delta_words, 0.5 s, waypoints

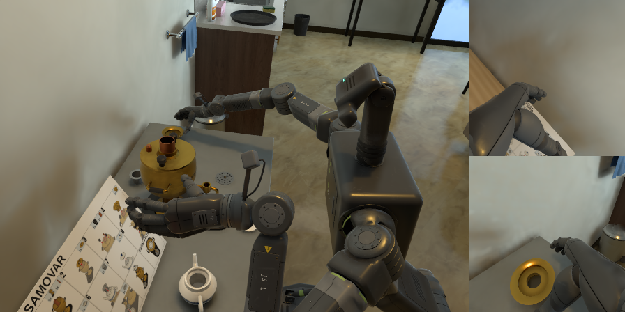R -197 845 1349, -63 73 -28, -40 0 92, 96, tips 15 -23 117, 21 117 118, 4 117 118, -13 118 115, -28 114 95. L -115 456 488, -65 24 72, 74 1 67, 96, tips 15 12 123, 21 -106 124, 4 -106 125, -13 -107 122, -28 -104 102. Base. Camera 921, 4 60 80, 100 -6 0

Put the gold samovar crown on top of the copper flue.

R left 39 down 47 near 18 tipaway 0t500500500i500498501m500499501r500498501l500499501 L left 1 tipaway 0 B500500500
